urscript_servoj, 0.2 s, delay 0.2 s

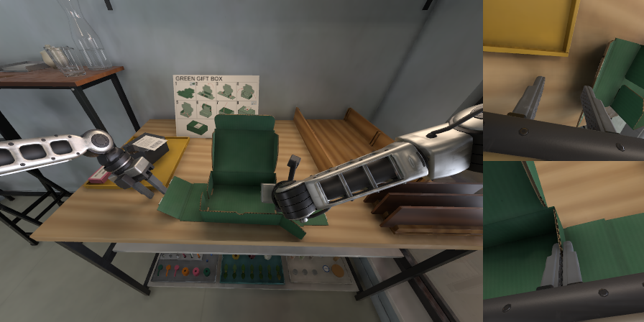R joints 95 30 -123 123 -150 76 -64, 459 -111 46, 70 -5 -71, -7 -100 0, 2. L joints 91 61 -110 88 118 -62 13, 458 276 36, -2 -45 -89, -5 -89 45, 51. Torso joints 386. Base. Head 0 40. Camera 123 0 449, 77 0 -64, 0 -100 0
servoj([1.6518, 0.5209, -2.1419, 2.1404, -2.6102, 1.3349, -1.1212]) # right
rq_move(250) # right
servoj([1.5829, 1.0637, -1.9129, 1.5351, 2.0672, -1.0897, 0.2219]) # left
rq_move(138) # left
set_torso([0.386])
set_base([0.000, 0.000, 0.0000])
set_head([-0.0007, 0.7004])

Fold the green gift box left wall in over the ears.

servoj([1.6486, 0.5163, -2.1433, 2.1322, -2.6085, 1.3140, -1.1327]) # right
rq_move(255) # right
servoj([1.4586, 1.0342, -1.8470, 1.4929, 2.3742, -1.0197, 0.0212]) # left
rq_move(135) # left
set_torso([0.385])
set_base([0.000, 0.000, -0.0005])
set_head([0.0012, 0.6991])
